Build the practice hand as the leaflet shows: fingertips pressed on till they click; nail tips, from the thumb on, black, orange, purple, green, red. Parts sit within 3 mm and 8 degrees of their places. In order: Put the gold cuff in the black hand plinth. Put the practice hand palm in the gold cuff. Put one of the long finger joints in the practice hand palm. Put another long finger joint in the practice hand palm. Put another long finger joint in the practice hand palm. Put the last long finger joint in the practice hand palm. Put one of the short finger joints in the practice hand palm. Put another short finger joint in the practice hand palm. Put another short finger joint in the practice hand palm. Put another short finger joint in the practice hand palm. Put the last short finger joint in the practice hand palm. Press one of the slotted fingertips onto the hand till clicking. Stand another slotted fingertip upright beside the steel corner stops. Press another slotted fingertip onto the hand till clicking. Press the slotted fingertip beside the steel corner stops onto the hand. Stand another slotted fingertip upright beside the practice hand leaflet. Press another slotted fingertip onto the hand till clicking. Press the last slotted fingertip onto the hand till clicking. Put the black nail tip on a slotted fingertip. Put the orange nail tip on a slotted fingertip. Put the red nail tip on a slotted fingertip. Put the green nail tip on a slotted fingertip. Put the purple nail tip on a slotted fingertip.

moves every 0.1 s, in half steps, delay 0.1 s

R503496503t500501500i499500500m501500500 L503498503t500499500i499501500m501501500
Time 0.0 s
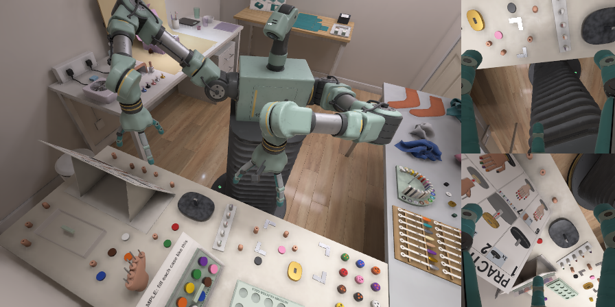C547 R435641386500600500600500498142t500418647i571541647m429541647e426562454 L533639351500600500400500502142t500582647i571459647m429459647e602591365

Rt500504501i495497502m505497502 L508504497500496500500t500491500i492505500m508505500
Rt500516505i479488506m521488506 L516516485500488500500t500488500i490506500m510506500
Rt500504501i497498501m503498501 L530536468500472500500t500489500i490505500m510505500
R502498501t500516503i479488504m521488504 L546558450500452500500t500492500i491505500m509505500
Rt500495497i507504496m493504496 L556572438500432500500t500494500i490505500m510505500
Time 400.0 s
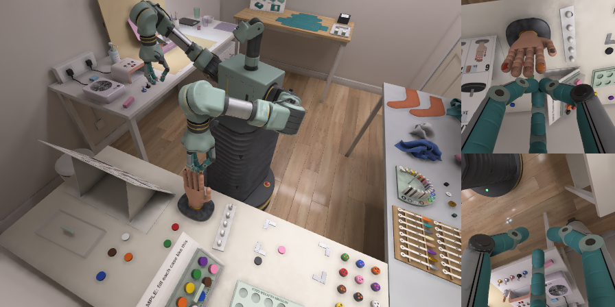C547 R428631476500600500401500485028t500478647i519511647m481511646e417589544 L484642363497600491600503493001t500510646i507496646m493496646e550606387

L552518455518594482500
L547518458515596479500
L547518461512596476500
L545518463509596474500
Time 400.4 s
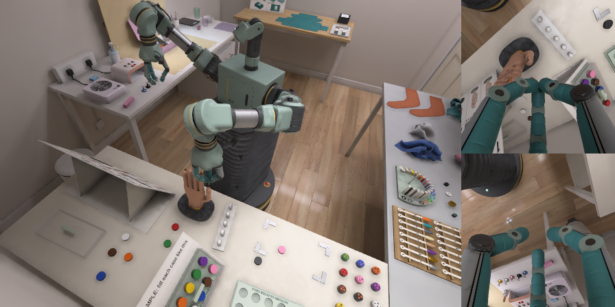C547 R428631476500600500401500485028t500478647i519511647m481511646e417589544 L493645356505600502582497444001t500510646i507496646m493496646e550605388

L544520464507594474500
L542520467502594473500
L540522469499594473500
L542524470494596474500
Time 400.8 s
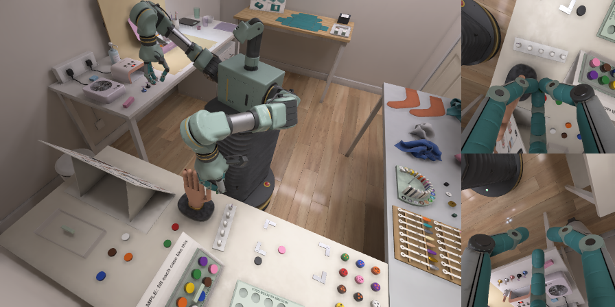C547 R428631476500600500401500485028t500478647i519511647m481511646e417589544 L500649349520598498541490410001t500510646i507496646m493496646e546603390

L542526470491596474500
L540528471487594475500
L539530473486594477500
L539532473480594480500
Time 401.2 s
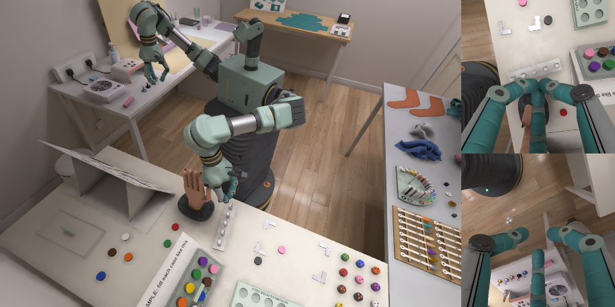C547 R428631476500600500401500485028t500478647i519511647m481511646e417589544 L507653344529593480487483402001t500510646i507496646m493496646e551602389

L539536476479594482500
L539538476476594488500e606528475
L539540476477594490500
L539546476474594493500
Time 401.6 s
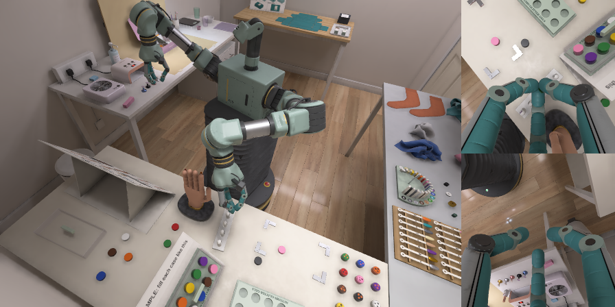C547 R428631476501600500401501485028t500478647i519511647m481511646e417589544 L513659338521587455438476426001t500510646i507496646m493496646e566603386

L538552477473594498500
L535558480473594501500i500501500
L534564482475592505500
L530572484475592508500
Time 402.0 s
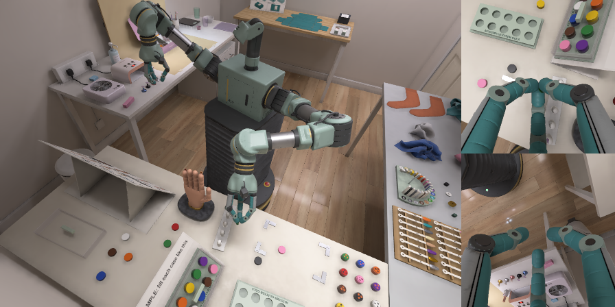C547 R428631476501600500401500485028t500478647i519511647m481511646e417589544 L518668334493578438409470472001t500510646i507496646m493496646e588613383

L526578488477588512500
L519572493480574511500
L514558496485556511500
L507534501491534508500
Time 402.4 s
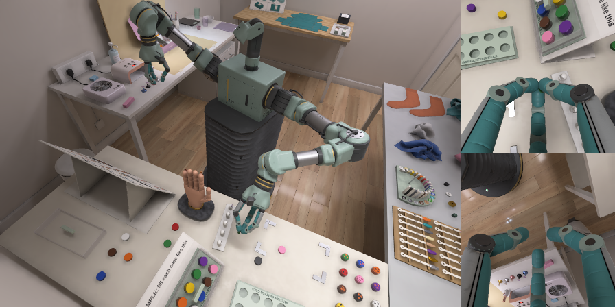C547 R428631476500600500401500485028t500478647i519511647m481511646e417589544 L521681331460570440409465520001t500510646i507497646m493496646e610630385

hold
L500502503
hold
hold
